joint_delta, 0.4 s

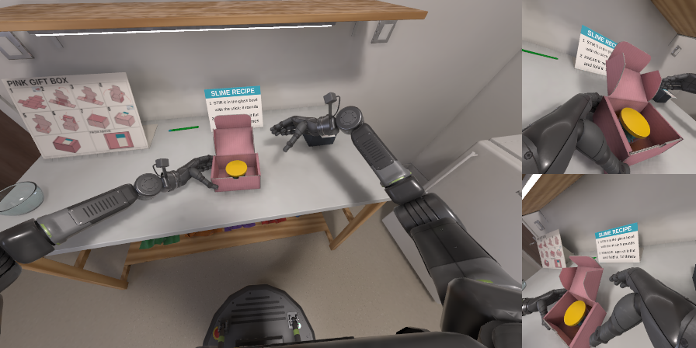R joints 56 34 -37 78 93 -60 26, 592 -105 947, -23 81 -54, 97 24 -5, 96, tips 15 -12 123, 21 106 124, 4 106 125, -13 107 122, -28 104 102. L joints 58 55 -77 95 117 -9 20, 538 125 842, 2 -89 -45, -100 -2 0, 96, tips 16 17 120, 21 -113 119, 4 -108 125, -13 -109 120, -28 -105 102. Torso joints 249. Base. Head -4 45. Camera 112 -5 1334, 64 -5 -77, -7 -100 1

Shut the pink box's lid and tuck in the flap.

R435441527421543627558500t500500500i500500500m500500500r500500500l500500500 L500499500497501496500500t498494502i500507503m500512502r500504501l500500500 B500500500 E500500
